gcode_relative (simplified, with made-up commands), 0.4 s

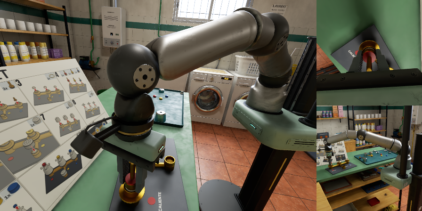R 606 431 943, 0 0 -100, 88 -47 0, 29. Base. Camera 578 654 1210, -5 -92 -39, -100 2 8

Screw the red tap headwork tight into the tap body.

G91 G1 X-0.7 Y1.1 Z0.0 A0.2 B-0.1 C-0.3 S40.4
